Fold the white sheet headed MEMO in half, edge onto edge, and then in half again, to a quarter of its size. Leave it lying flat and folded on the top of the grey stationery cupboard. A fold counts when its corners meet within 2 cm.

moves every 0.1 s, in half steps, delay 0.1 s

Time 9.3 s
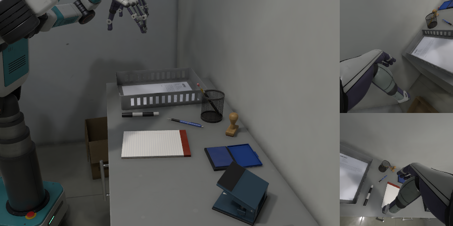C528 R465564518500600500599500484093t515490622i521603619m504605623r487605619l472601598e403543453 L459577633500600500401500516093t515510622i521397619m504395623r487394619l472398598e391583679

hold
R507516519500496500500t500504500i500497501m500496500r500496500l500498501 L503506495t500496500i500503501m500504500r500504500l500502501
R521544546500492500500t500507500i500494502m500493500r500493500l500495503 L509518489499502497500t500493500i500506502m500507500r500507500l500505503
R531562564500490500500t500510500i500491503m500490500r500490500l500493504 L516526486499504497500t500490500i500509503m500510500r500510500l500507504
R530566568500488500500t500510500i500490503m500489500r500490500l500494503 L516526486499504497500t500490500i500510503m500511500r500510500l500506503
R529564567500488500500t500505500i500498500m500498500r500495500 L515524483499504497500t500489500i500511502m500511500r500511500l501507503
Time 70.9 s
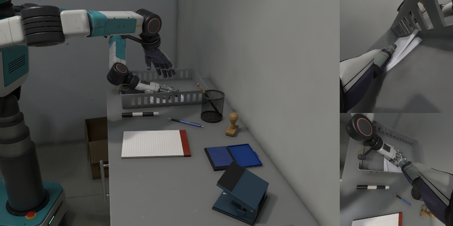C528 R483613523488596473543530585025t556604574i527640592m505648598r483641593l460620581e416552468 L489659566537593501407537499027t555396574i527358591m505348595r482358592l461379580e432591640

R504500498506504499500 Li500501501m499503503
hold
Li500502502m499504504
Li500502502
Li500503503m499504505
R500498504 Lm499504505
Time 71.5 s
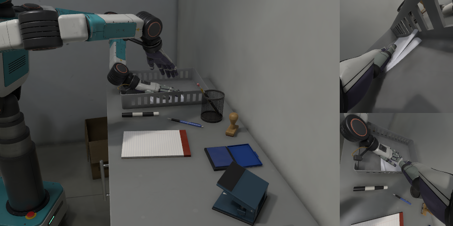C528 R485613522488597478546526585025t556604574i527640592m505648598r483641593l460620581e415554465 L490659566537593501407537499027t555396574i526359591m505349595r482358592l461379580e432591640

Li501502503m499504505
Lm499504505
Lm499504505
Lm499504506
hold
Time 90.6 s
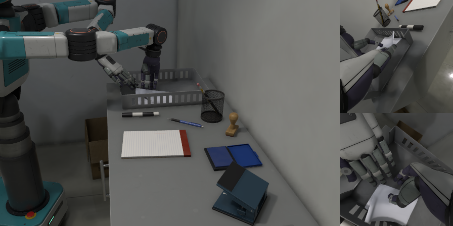C528 R475637565496580440482559579039t515520622i521575623m504575623r488576620l472577607e426579521 L441639567491600502404491527026t555396574i527360592m504350597r482359593l461379580e425573654

R504500474
R506500468
R505498470
R504498472499498497500
R503496476499496494500 L498498503500502500500
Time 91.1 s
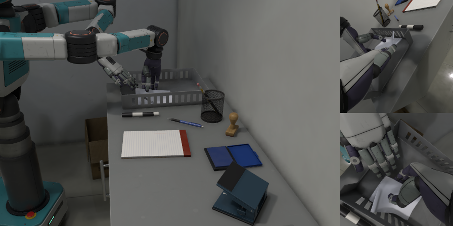C528 R477637558496580440482559579039t515520622i521575623m504575623r488576620l472577607e427579515 L441639567491600502404491527026t555396574i527360592m505350597r482359593l461379580e425573654

R501492484499492490500 L493496519501508503500
R500490493498490485500 L488494535503514507500
R498492499497492489500e502484482 L486492541504516509500
L486494538502514508500
L491496522
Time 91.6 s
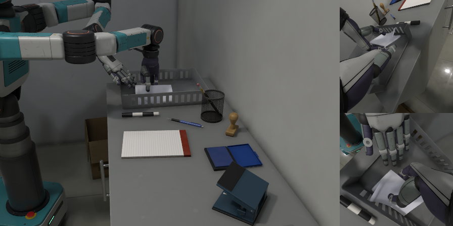C528 R477635555508578438482562576039t515520622i521575623m504575623r488576620l472577607e428577508 L438638574487599505408486536026t555396574i527360592m505350597r482359593l461379580e418572661

L497498505
R499500497
L501500498
hold
Ri500499500m500499500
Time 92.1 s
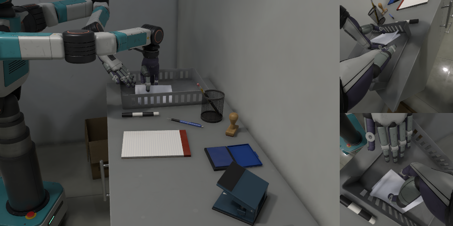C528 R477636555507578438482562576039t515520622i521575623m504575623r488576620l472577607e428577507 L438638576486599505409485538026t555396574i527360592m505350597r482359593l461379580e415572664

Ri501493500m500493501r499492501
R499498502i501485497m500486496r499485497 L499498502
Ri501485497m500485495r500485496
Ri499485496m501485494r501485495
Ri499486495m501486493r502486494
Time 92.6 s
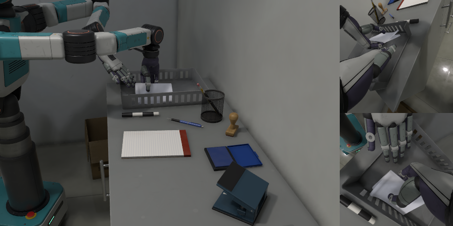C528 R477635555507578438482562576024t515520622i522560620m504560619r487561617l472577607e428577507 L438638576486599506409485538026t555396574i527360592m505350597r482359593l461379580e415572664

Ri499486494m501487492r502487493
Ri499486493m500487491r502487493
R500500500i499490493m500488490r501488492 L500500500
R499500502i500493495m500489490r501489491
R499498502i500496496m501492492r500490491
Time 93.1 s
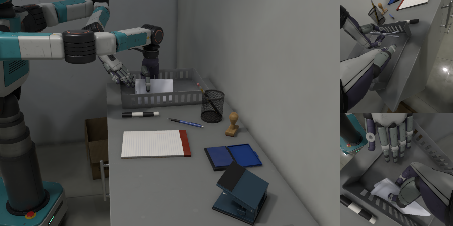C528 R477636555507578438482562576004t515521622i520540611m505539606r489540606l472577607e428577507 L438638576486599506409485538026t555396574i527360592m505350597r482359593l461379580e415572664

Ri500496496r501493493
Ri499497496
Ri499497496
Ri499498496 L498498499500502500500
Ri500498496
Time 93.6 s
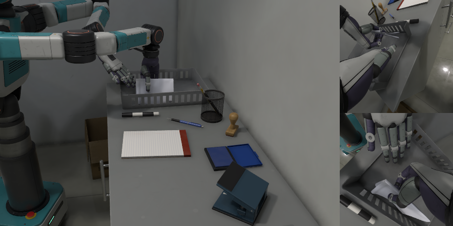C528 R477635555507578438482562576000t515520622i519534605m506533600r491532598l472577607e428577508 L438638576486599506409485538026t555396574i527360592m505350597r482359593l461379580e415572664

hold
hold
L499500502
R500492504
R498478515
R495464523
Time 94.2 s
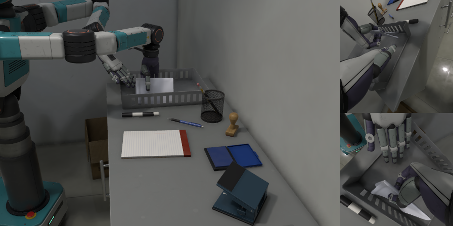C528 R477634556507578438482562576000t515520622i520533602m506533600r491532598l472577607e428576508 L438638576486599506409485539026t555396574i527360592m505350597r482359593l461379580e415572665

R495458523
R497446512501502498500 L498498499
R498432499505502496500
R501426487505502496500 L501500498
R501422479505504496500e496454472
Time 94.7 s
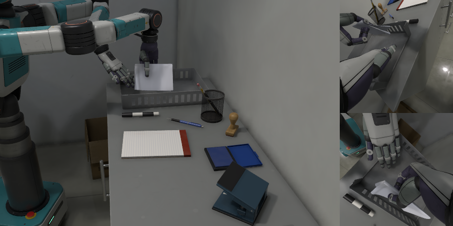C528 R477620559508580440484560578000t515520622i520533602m506533600r491532598l472577607e427570510 L438638576486599506409485538026t555396574i527360592m505350597r482359593l461379580e415572665

R500430469503504495500
R502444452502502497500
R501464430 L517488511499498497500
R501482411 L549466531498494492500
R500492401e487496414 L566450549496490488500
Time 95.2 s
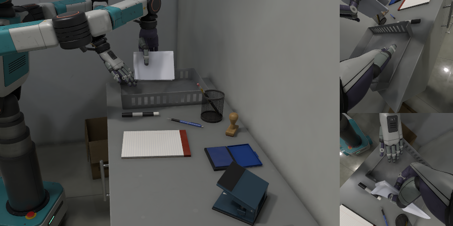C528 R477605546509581442487559580000t515520622i520533602m506533600r491532598l472577607e426561498 L441636578487599505408486538026t555396574i527360592m505350597r482359593l461379580e414572665

R501496397500498500500e481494413 L568444557495492485500
R501498397 L562444563494494482500
R502500395 L561444564493496481500
R504502396 L557446567493496484500
R505504397 L555446570495496485500
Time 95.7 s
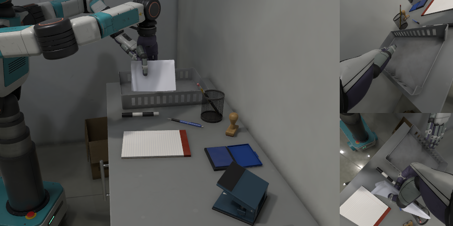C528 R478605517510581442486559580000t515520622i520533602m506533600r491532598l472577607e422561474 L459621594502600499405502532026t555396574i527360592m505350597r482359593l461379580e399571676

R505508397e473504441 L552446572497498489500
R506510395497500501500e475502449 L547448576
R506508395e473504453 L543448579
R505510397 L544448581
R507512398499500502500 L534462563
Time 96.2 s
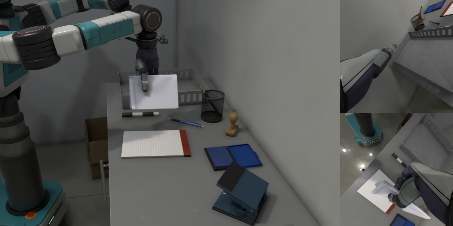C528 R479607488510580441486559579000t515520622i520533602m506533600r491532598l472577607e414563458 L473607614508600497405508531026t555396574i527360592m505350597r482359593l461379580e388571681

R507510398 L514482530
R507508398497498501500 L502494508
R508510397
R505508420e489502484
R500502462e494498491
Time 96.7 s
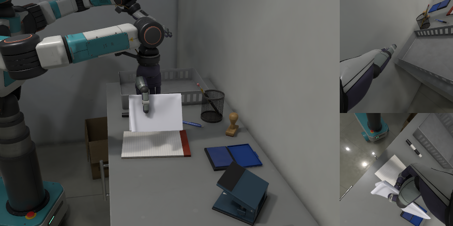C528 R481610460510580441485560579000t515520622i520533602m506533600r491532598l472577607e408566450 L476603620508600497405508531026t555396574i527360592m505350597r482359593l461379580e387571681

Re495494497
hold
R497498501 L499500497
L502502497
R499500497 L501500498
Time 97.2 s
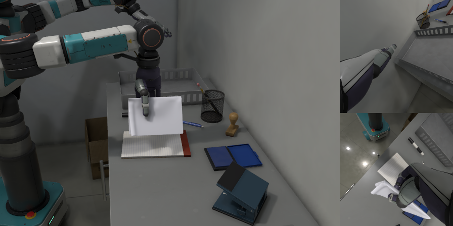C528 R481611458510580440485560578000t515520622i520533602m506533600r491532598l472577607e407566449 L476603620508600497405508531026t555396574i527360592m505350597r482359593l461379580e386571681

hold
R493506481
R484524446497500501500
R478538422494500501500 L498498499
R479542423494498501500
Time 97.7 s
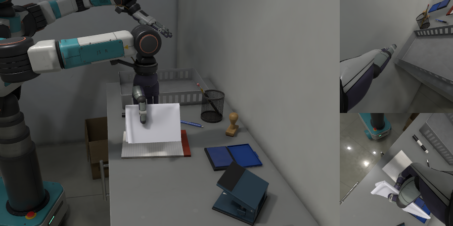C528 R479614450509579439485561577000t515520622i520533602m506533600r491532598l472577607e405567446 L476603620508600497405508531026t555396574i527360592m505350597r482359593l461379580e387571681

R485546437496498500500
R493554446494500499500
R500558458494500499500
R504560467494500499500
R505552477494500499500e502516501
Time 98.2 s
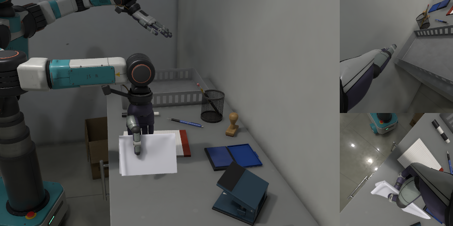C528 R477629435510576436484565574000t515520622i520533602m506533600r491532598l472577607e400574441 L476603620508600497405508531026t555396574i527360592m505350597r482359593l461379580e387571681

R502538489
R499528497
R497524501 L497496501
R499522502
R503510502
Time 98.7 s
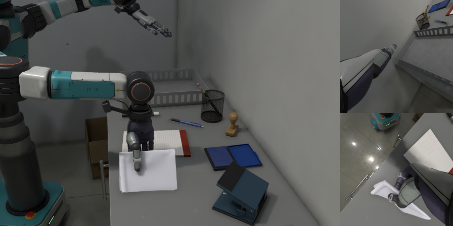C528 R477639432510574434485567573000t515520622i520533602m506533600r491532598l472577607e400578441 L476603620508600497405508531026t555396574i527360592m505350597r482359593l461379580e387571681

hold
hold
hold
Ri500499502m499509509r499510510
Ri501511508m499511510r499511510 L498500499
